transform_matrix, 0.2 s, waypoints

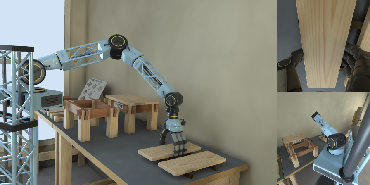R 459 -664 48, -1 -2 -100, -43 -90 2, 122, tips 0 -75 177, 30 71 178, 0 71 179, -30 71 178. Base. Camera -878 -1193 565, 86 49 -15, 50 -87 5
matrix: 0.900 -0.435 -0.007 0.459 -0.435 -0.900 -0.016 -0.664 0.000 0.018 -1.000 0.048; gripper: 0.122; thumb: 0.000 -0.075 0.177; index: 0.030 0.071 0.178; middle: 0.000 0.071 0.179; ring: -0.030 0.071 0.178
base: 0.000 0.000 0.000

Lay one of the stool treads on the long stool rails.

matrix: 0.912 -0.411 -0.007 0.460 -0.411 -0.911 -0.016 -0.656 0.000 0.018 -1.000 0.086; gripper: 0.107; thumb: 0.000 -0.044 0.178; index: 0.030 0.053 0.179; middle: 0.000 0.053 0.180; ring: -0.030 0.053 0.179
